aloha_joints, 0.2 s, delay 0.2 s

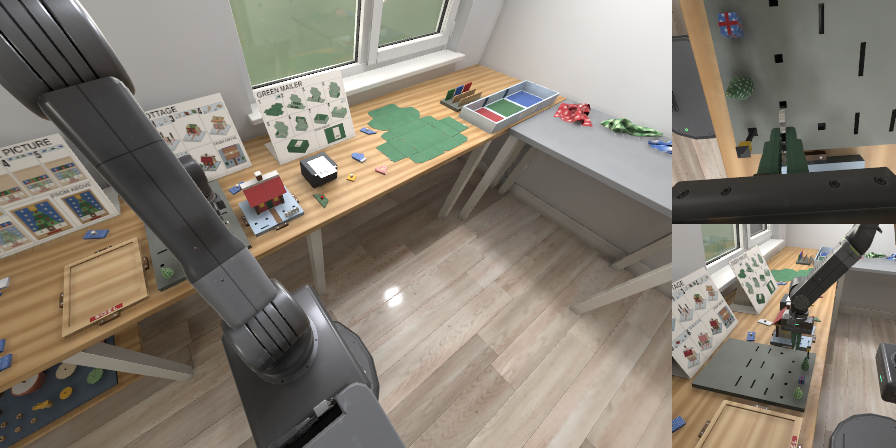R joints -12 40 101 0 39 -79, 493 23 77, 0 0 -100, 100 0 0, 5. Torso joints 433. Base. Camera -106 -40 706, 51 -33 -80, -54 -84 0
[-0.202, 0.705, 1.755, 0.008, 0.681, -1.378, 0.05, 0.433, 0.000, 0.000, 0.000]

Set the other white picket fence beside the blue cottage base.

[0.016, 0.697, 1.822, -0.001, 0.625, -1.589, 0.00, 0.433, 0.000, 0.000, 0.000]
